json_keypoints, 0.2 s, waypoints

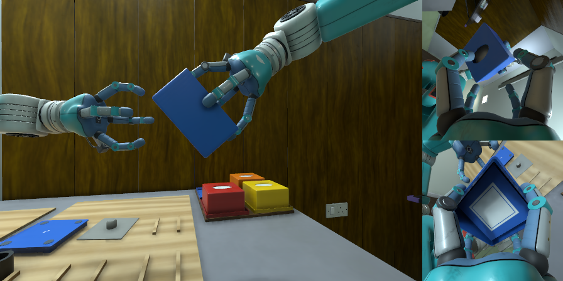R 460 4 301, -4 76 -65, 5 -64 -76, 111, tips 0 -62 124, 64 0 124, 0 62 125, -64 0 125. L 479 140 288, 1 -100 0, 100 1 0, 85, tips 0 52 123, 48 0 123, 0 -46 123, -46 0 123. Base. Head 0 0. Camera 168 0 244, 100 0 0, 0 -100 0
{"right": {"points": [464.8, -87.3, 378.7, 457.5, 46.4, 351.4, 463.5, -37.9, 251.3], "thumb": [0.0, -61.9, 124.5], "index": [63.9, 0.0, 124.2], "middle": [0.0, 62.4, 124.7], "ring": [-64.1, 0.0, 124.6]}, "left": {"points": [477.6, 260.2, 287.8, 531.6, 140.8, 288.0, 426.2, 139.6, 288.3], "thumb": [0.0, 52.4, 123.1], "index": [47.7, 0.0, 123.5], "middle": [0.0, -46.3, 123.4], "ring": [-46.3, 0.0, 123.3]}, "base": [0.0, 0.0, 0.000], "head": [0.001, 0.002]}

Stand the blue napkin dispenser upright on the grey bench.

{"right": {"points": [470.2, -84.3, 365.1, 460.3, 37.1, 311.2, 468.4, -51.0, 236.1], "thumb": [0.0, -37.2, 125.4], "index": [22.3, 0.0, 123.4], "middle": [0.0, 21.4, 122.8], "ring": [-21.1, 0.0, 123.8]}, "left": {"points": [489.6, 271.8, 287.4, 535.2, 153.9, 267.9, 446.6, 152.9, 268.0], "thumb": [0.0, 44.4, 123.1], "index": [35.7, 0.0, 123.5], "middle": [0.0, -34.3, 123.4], "ring": [-34.3, 0.0, 123.3]}, "base": [0.0, 0.0, 0.001]}
